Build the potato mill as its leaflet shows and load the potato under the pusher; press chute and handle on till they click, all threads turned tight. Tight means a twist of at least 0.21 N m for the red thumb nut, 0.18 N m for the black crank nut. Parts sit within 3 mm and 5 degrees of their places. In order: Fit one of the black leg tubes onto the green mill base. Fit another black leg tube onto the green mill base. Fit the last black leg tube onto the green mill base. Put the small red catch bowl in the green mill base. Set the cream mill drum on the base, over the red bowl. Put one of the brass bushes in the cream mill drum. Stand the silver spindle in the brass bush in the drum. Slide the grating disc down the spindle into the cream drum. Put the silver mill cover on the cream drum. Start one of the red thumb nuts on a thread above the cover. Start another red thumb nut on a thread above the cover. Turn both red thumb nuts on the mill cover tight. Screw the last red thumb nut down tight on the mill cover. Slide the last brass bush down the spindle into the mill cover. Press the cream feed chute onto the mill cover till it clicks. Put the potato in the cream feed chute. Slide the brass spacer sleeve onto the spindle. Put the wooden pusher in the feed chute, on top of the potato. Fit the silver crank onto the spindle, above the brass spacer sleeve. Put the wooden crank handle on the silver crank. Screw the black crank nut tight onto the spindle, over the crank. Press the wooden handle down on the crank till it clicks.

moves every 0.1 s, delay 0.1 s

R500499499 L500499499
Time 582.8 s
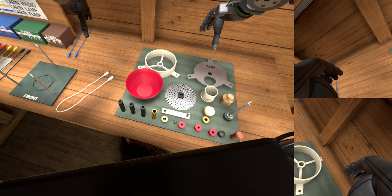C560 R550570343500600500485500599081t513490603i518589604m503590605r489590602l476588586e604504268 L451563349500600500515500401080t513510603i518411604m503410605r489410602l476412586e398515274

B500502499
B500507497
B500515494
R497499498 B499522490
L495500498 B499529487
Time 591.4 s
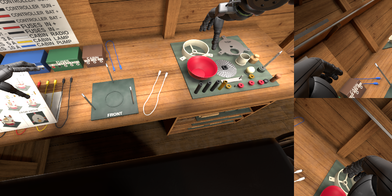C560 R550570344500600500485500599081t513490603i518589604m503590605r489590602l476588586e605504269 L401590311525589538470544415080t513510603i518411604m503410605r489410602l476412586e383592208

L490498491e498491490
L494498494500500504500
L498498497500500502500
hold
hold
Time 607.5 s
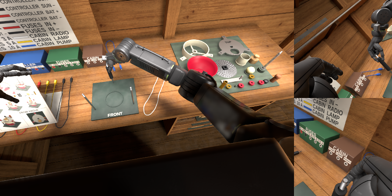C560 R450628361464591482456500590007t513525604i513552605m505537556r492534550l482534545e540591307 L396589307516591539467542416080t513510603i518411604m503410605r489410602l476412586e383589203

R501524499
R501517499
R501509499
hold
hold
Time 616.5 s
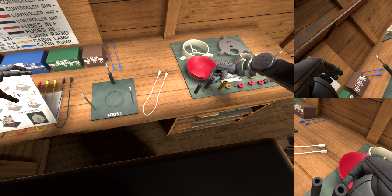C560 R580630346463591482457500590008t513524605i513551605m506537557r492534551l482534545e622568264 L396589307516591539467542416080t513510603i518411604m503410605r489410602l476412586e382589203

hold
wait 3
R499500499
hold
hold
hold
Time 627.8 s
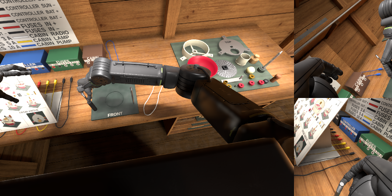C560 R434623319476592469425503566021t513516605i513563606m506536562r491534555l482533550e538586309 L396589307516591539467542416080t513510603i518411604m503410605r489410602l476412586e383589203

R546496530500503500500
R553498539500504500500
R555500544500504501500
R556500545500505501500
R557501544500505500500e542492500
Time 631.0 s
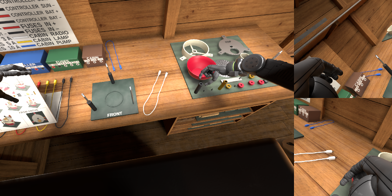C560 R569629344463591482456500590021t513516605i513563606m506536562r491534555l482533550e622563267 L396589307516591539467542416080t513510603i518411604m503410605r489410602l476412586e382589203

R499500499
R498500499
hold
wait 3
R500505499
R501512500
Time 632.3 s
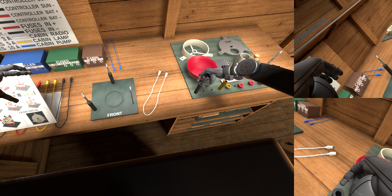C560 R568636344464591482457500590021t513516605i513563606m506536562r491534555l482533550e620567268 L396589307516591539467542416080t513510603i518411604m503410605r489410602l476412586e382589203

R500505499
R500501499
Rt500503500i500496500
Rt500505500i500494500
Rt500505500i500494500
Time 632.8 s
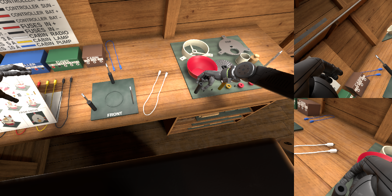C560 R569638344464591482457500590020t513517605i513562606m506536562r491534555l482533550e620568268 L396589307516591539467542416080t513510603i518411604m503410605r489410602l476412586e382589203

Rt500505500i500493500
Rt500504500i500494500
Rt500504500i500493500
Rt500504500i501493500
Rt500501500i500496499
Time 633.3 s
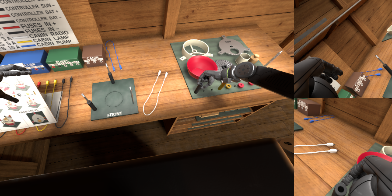C560 R569638344464592482457500590008t513523605i513552606m506536562r491534555l482533550e620568268 L396589307516591539467542416080t513510603i518411604m503410605r489410602l476412586e382589203

Rt500506498i501493497m500500499r500500499l501500499
Rt500507498m500500497r500500497l501500498
R500498499t500509498i501492498
R500490499m500500497l500500498
R500481499m500500497r500500498l500500498
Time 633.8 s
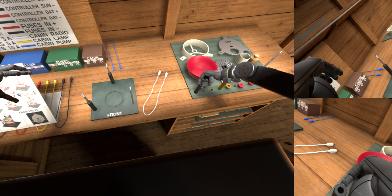C560 R569638344464592482457500590007t512524605i513551606m506536560r491534553l482533548e620567268 L396589307516591539467542416080t513510603i518411604m503410605r489410602l476412586e382589203

R500476499
R500476499
R500483499t501508498m500500498r500501498l500501498
hold
hold
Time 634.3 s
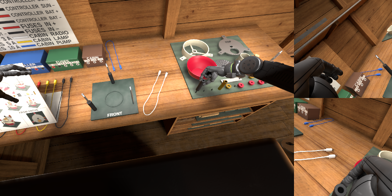C560 R569630344464592482457500590007t512524605i513551606m506537557r492534550l482534546e622564267 L396589307516591539467542416080t513510603i518411604m503410605r489410602l476412586e382589203

hold
hold
R494492498500499500500
R486484496
R471476494500496500500
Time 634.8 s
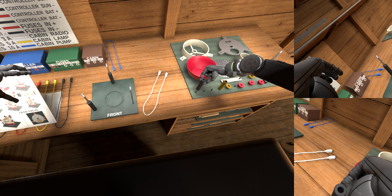C560 R567628343464591482456500590007t513524605i513551606m506537556r492534550l482534545e622563267 L396589307516591539467542416080t513510603i518411604m503410605r489410602l476412586e382589203

R458471491500494500500e498496507
R447470489500491501500
R441471487500490501500
R438473486500488500500
R437474486500487500500
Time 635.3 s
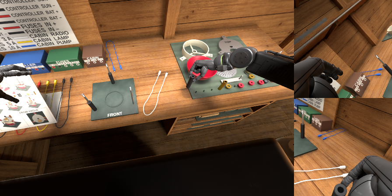C560 R546617339466591478446500584007t513524605i513551606m506537556r492534550l482534545e619564272 L396589307516591539467542416080t513510603i518411604m503410605r489410602l476412586e383589203

R437475487500486500500
R436476487500486500500
R436477486500486500500e472511539
R436477486500485501500
R436478486500486501500
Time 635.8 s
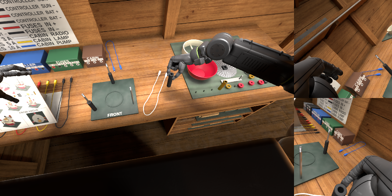C560 R522608334471592472431501573007t513524605i513551606m506537556r492534550l482534545e612569283 L396589307516591539467542416080t513510603i518411604m503410605r489410602l476412586e383589203

R436479486500486500500
R435480485500488500500
R436481486500489500500
R441484486500492501500
R449487488500494501500
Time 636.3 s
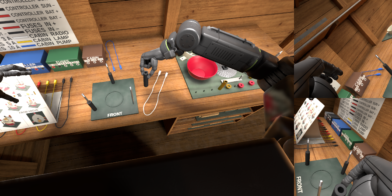C560 R495599329477591467419501559007t513524605i513551606m506537556r492534550l482534545e595573300 L396589307516591539467542416080t513510603i518411604m503410605r489410602l476412586e383589203

R461491490
R473495492
R485497495
hold
R499499499
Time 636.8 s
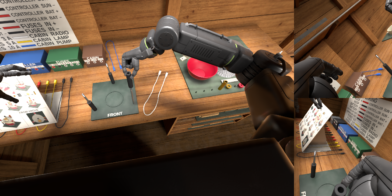C560 R481597326478591466417501556007t513524605i513551606m506537556r492534550l482534545e581573308 L396589307516591539467542416080t513510603i518411604m503410605r489410602l476412586e383589203

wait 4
R502499499
hold
hold
hold
R502500500
R502501500
R501504500
R501506500t502508498r500501500
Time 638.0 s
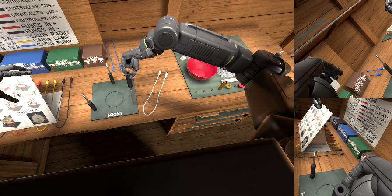C560 R481597326478591466417501556007t513524605i513551606m506537556r492534550l482534545e581574308 L396589307516591539467542416080t513510603i518411604m503410605r489410602l476412586e383589203

R501507499
R501507499
R501507499e501499500
R501506499e501499500
hold
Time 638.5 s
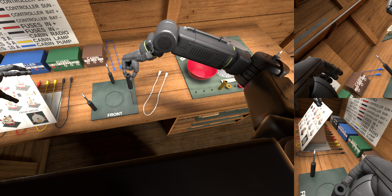C560 R481600326478591466417501556007t514524605i513551606m506537556r492535550l482534545e582574308 L396589307516591539467542416080t513510603i518411604m503410605r489410602l476412586e383589203

hold
Rt499507499
R502501499
hold
hold
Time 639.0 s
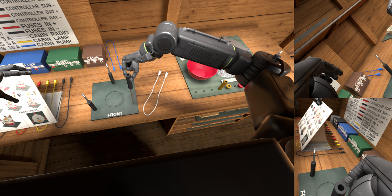C560 R481601326478591466417501556006t514524605i513549606m506537556r492535550l482534545e582574308 L396589307516591539467542416080t513510603i518411604m503410605r489410602l476412586e383589203

R501498499
R501496499
R501496499
R501496499
hold
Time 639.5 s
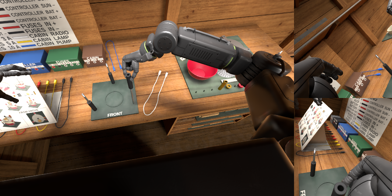C560 R481600326478591466417501556006t513524605i513550606m506537556r492535550l482534545e582574308 L396589307516591539467542416080t513510603i518411604m503410605r489410602l476412586e383589203

hold
hold
hold
R500500500
R499500501
hold
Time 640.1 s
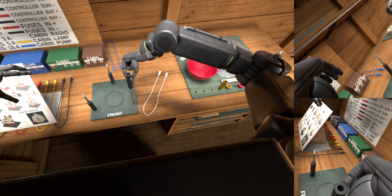C560 R481599326478591466417501556007t513524605i513550606m506537556r492535550l482534545e582574308 L396589307516591539467542416080t513510603i518411604m503410605r489410602l476412586e383589203

hold
R501502499
R501504499
R501505499
R501505499
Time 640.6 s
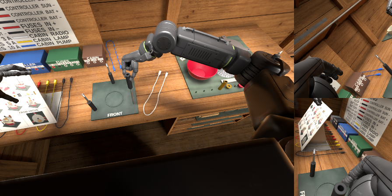C560 R481601326478591466417501556007t513524605i513550606m506537556r492535550l482534545e581574308 L396589307516591539467542416080t513510603i518411604m503410605r489410602l476412586e383589203

hold
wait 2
R502500499
hold
hold
R502506499501500501500
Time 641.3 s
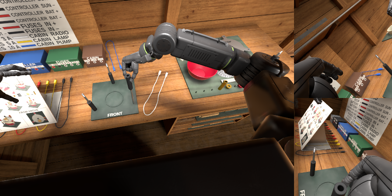C560 R481602326478591466417501556007t513524605i513550606m506537556r492535550l482534545e581575308 L396589307516591539467542416080t513510603i518411604m503410605r489410602l476412586e383589203

R502513499
R502522499t499508498i501493498
R502529499500500501500
R502536499
R501539499
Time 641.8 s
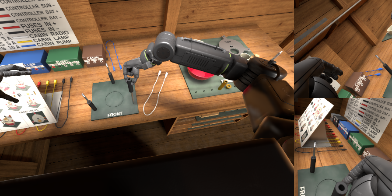C560 R481611327477591466417499556007t512524605i513550606m506537556r492535550l482534545e582580306 L396589307516591539467542416080t513510603i518411604m503410605r489410602l476412586e383589203

R501540499
R502541499
R502540499
R501540500
R501537500
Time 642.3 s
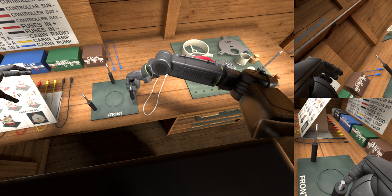C560 R481628327477591466417499556007t512524605i513550606m506537556r492535550l482534545e581587302 L396589307516591539467542416080t513510603i518411604m503410605r489410602l476412586e383589203

R501532500
R502524499t501508498
R502518499
hold
hold
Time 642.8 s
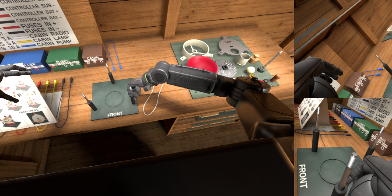C560 R481638327477591466417499556007t513524605i513550606m506537556r492535550l482534545e580592300 L396589307516591539467542416080t513510603i518411604m503410605r489410602l476412586e383589203

R501501500
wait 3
Rt500504499i500497499
Rt500501500i500500501
Rt500499500i500501500
Rt500498500i500501500
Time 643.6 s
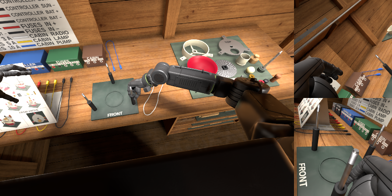C560 R481639327477591466417499556008t513523605i513551606m506537556r492535550l482534545e580592300 L396589307516591539467542416080t513510603i518411604m503410605r489410602l476412586e383589203

Rt500498500i500502499
Rt500497500i500503500
Rt500494499i500510499m500500502r500500502l500500501
Rt500493499i500510499m500499503r500499504
Rt500497499m500499503
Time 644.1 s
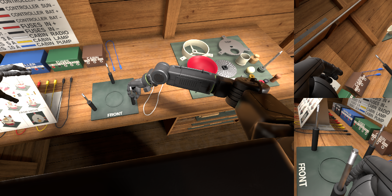C560 R481639327477591466417499556017t513518605i513557606m506536557r492535551l482534545e580592300 L396589307516591539467542416080t513510603i518411604m503410605r489410602l476412586e383589203

Rm500500504r500499503l501498503
Rt500501500m499501504
Rr500500502
R501495499r500500501l500500502e501495503
R501486499
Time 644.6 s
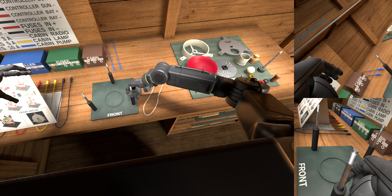C560 R481639327477591466417499556021t513516604i513563605m505536562r492534555l482532549e580591300 L396589307516591539467542416080t513510603i518411604m503410605r489410602l476412586e383589203

R501476499
R501466499
R501464499
R501469498
R501478499
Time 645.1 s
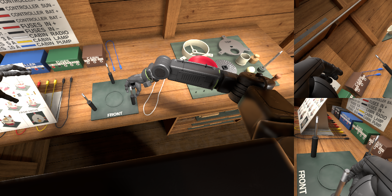C560 R481629327477591466417499556021t513516604i513563605m505537562r492534555l482533550e581587302 L396589307516591539467542416080t513510603i518411604m503410605r489410602l476412586e383589203

R501488499
hold
hold
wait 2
Rt500497501i500504501m500500504r500500501
Rt500489501i501512501m499504519r500498510l500499503
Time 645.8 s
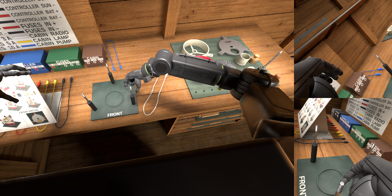C560 R481624327477591466417499556021t513516604i513563605m505537562r492534555l482533550e582585303 L396589307516591539467542416080t513510603i518411604m503410605r489410602l476412586e383589203

Rt500481500i502520500m499524536r499507532l501501522
Rt500478498i503520498m499544537r497533545l498520539
Rt500483498i502512498m502543524r498555535l493550533
Ri502506499m499529507r499544516l492551515
Rm499516500l497532499
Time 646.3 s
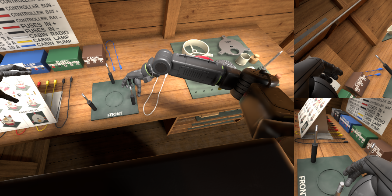C560 R481624326477591466417499556074t513493604i516586605m504573605r490561602l479551589e582585303 L396589307516591539467542416080t513510603i518411604m503410605r489410602l476412586e383589203

Ri501501500r500511498l500513496
R502499500t500502501i500495501m499496500r500502498l501492502
R508497504t500508501i500489501m500488500r500494499l501481504
R517494510501502500500t500511501i500487501m500488500r500489500l501495502
R529495522504506500500t500512501i500489500m500488500r500488500l500498501
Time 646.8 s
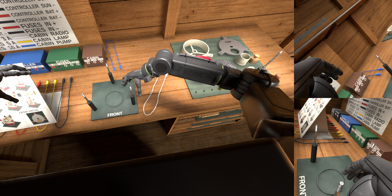C560 R482623327477591466417499556074t513493604i517581606m503579605r490582602l477570592e583584303 L396589307516591539467542416080t513510603i518411604m503410605r489410602l476412586e383589203

R538497534507510499500i500489500m500488500r500489500l500496500
R543500543510514499500i500489500m500488500r500489500l500489500
R544501546512517499500t500503498i500489500m500489500r500488500l500490500
R543502545513518499500t500507499i500495500m500495500r500495500l500495500
R541502542514519499500t500510500i500495500m500496500r500495500
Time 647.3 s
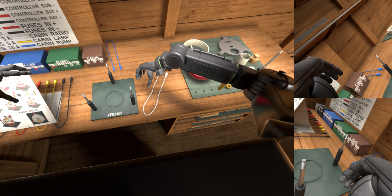C560 R496623341473594479426494567047t513504605i517565606m503564605r490566602l477564592e591582299 L396589307516591539467542416080t513510603i518411604m503410605r489410602l476412586e383589203

R540503538515520498500t500512500r500497500e518497487
R541503534515520498500t500505499i500495499m500497499
R542503529515520498500t501519496i500488497m500494498
R543503524514520499500t500503500i501500500m500501500
R545504518514520499500t501511498i500496499m500498500
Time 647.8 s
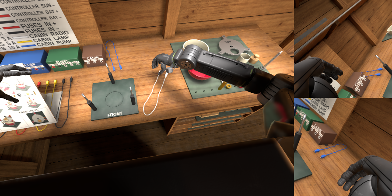C560 R513624358474596506447480582026t513519604i517556605m503558604r490560602l477562592e599582293 L396589307516591539467542416080t513510603i518411604m503410605r489410602l476412586e383589203

R547504514514519498500t499495501i500506501m500503501
R549504507515519498500t499496501
R550505501515520498500
R551506495514520499500t500497501
R552506490514520499500
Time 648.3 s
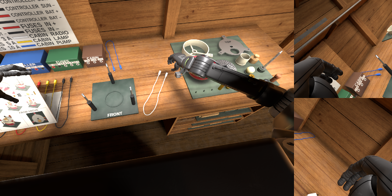C560 R533626365481593531470464589026t512520604i517559605m503559605r490560602l477562592e606585282 L396589307516591539467542416080t513510603i518411604m503410605r489410602l476412586e383589203

R554506484514520498500
R556506479515520498500e520498462
R559507476514519498500
R560507474513518499500
R556508477511514499500
